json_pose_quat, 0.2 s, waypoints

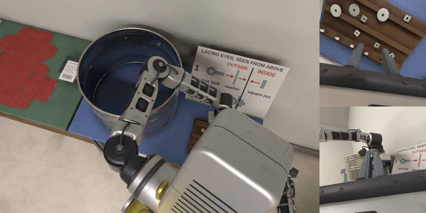R 415 -88 216, 10 86 50, 99 -12 0, 6. L 432 50 101, -4 -23 -97, -59 79 -16, 43. Base. Camera -7 46 1117, 32 25 -91, 64 -77 1
{"right": {"position": [0.415, -0.088, 0.216], "rotation": [0.573, -0.374, -0.333, -0.649], "gripper": 0.006}, "left": {"position": [0.432, 0.050, 0.101], "rotation": [0.058, 0.309, -0.944, 0.105], "gripper": 0.043}, "base": [0.000, 0.000, 0.000]}

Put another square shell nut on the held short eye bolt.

{"right": {"gripper": 0.000}, "left": {"position": [0.433, 0.054, 0.076], "rotation": [0.011, 0.231, -0.973, 0.029]}}
